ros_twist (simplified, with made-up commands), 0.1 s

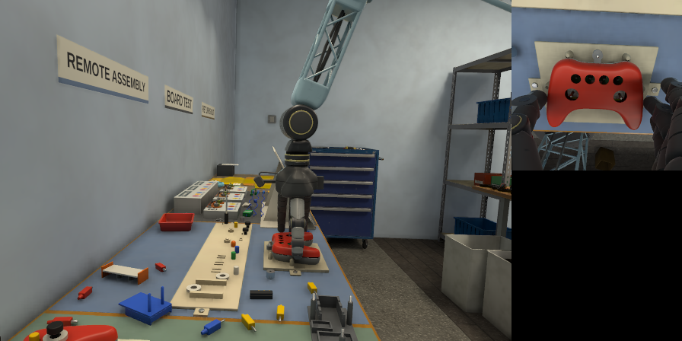R 470 -399 851, -1 0 -100, -30 -95 0, 138, tips 0 -83 176, 30 95 176, 0 78 178, -30 95 176. Camera 775 347 1103, -26 -96 -11, -97 26 3

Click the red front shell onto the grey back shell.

twist: {linear: {x: 0.000, y: -0.005, z: 0.022}, angular: {x: 0.00, y: 0.00, z: 0.00}}
gripper: {position: 0.139}
thumb: {thumb_x: 0.000, thumb_y: -0.014, thumb_z: -0.004}
index: {index_x: 0.000, index_y: 0.000, index_z: 0.000}
middle: {middle_x: 0.000, middle_y: 0.000, middle_z: 0.000}
ring: {ring_x: 0.000, ring_y: 0.000, ring_z: 0.000}
